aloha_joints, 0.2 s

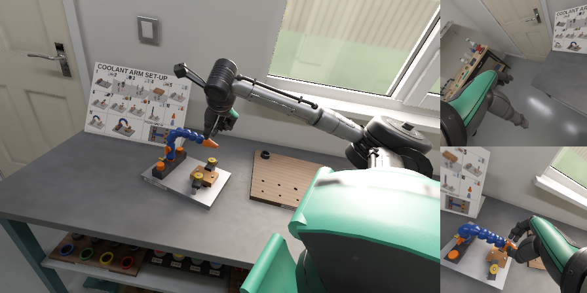R joints 106 97 -85 122 56 -96 101, 437 -489 203, 19 4 -98, 24 -97 1, 16, tips 16 32 123, 23 63 124, 7 63 124, -10 40 66, -21 39 59. L joints 122 -4 -49 55 50 -112 45, 555 -38 488, 0 0 -100, -100 0 0, 96, tips 15 12 123, 21 -106 124, 4 -106 125, -13 -107 122, -28 -104 102. Torso joints 199. Base. Head -53 26. Camera 136 -74 487, 45 -72 -53, -79 -60 14
[2.124, -0.067, -0.849, 0.955, 0.875, -1.955, 0.779, 1.00, 0.015, 0.012, 0.123, 0.021, -0.106, 0.124, 0.004, -0.106, 0.125, -0.013, -0.107, 0.122, -0.028, -0.104, 0.102, 1.852, 1.685, -1.485, 2.138, 0.976, -1.678, 1.762, 0.17, 0.016, 0.032, 0.123, 0.023, 0.063, 0.124, 0.007, 0.063, 0.124, -0.010, 0.040, 0.066, -0.021, 0.039, 0.059, 0.199, 0.000, 0.000, 0.000, -0.932, 0.460]

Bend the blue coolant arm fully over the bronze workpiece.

[2.124, -0.067, -0.849, 0.956, 0.875, -1.955, 0.779, 1.00, 0.015, 0.012, 0.123, 0.021, -0.106, 0.124, 0.004, -0.106, 0.125, -0.013, -0.107, 0.122, -0.028, -0.104, 0.102, 1.843, 1.670, -1.490, 2.129, 0.970, -1.672, 1.773, 0.16, 0.015, 0.031, 0.125, 0.024, 0.061, 0.126, 0.007, 0.061, 0.125, -0.010, 0.041, 0.067, -0.022, 0.040, 0.059, 0.199, 0.000, 0.000, 0.000, -0.931, 0.459]
